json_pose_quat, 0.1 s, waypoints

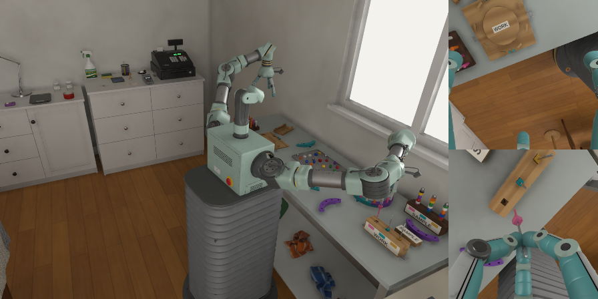R 433 -472 230, -12 -6 -99, -99 -3 12, 0, tips 0 -7 146, 7 3 146, -8 5 147. L 498 415 398, 0 0 -100, 0 -100 0, 142, tips 0 82 147, 71 -41 147, -71 -41 147. Base. Camera -740 -1023 1044, 48 73 -49, 84 -55 2
{"right": {"position": [0.433, -0.472, 0.230], "rotation": [0.064, 0.718, -0.693, -0.022], "gripper": 0.000, "thumb": [0.000, -0.007, 0.146], "index": [0.007, 0.003, 0.146], "middle": [-0.008, 0.005, 0.147]}, "left": {"position": [0.498, 0.415, 0.398], "rotation": [0.000, 1.000, 0.000, -0.001], "gripper": 0.142, "thumb": [0.000, 0.082, 0.147], "index": [0.071, -0.041, 0.147], "middle": [-0.071, -0.041, 0.147]}, "base": [0.000, 0.000, 0.000]}

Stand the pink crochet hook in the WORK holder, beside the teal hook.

{"right": {"position": [0.436, -0.471, 0.224], "rotation": [0.064, 0.709, -0.702, -0.023], "gripper": 0.001, "thumb": [0.000, 0.001, 0.142], "index": [0.003, 0.001, 0.144], "middle": [-0.004, 0.000, 0.144]}, "left": {"position": [0.498, 0.414, 0.398], "rotation": [0.000, 1.000, 0.000, 0.000]}}
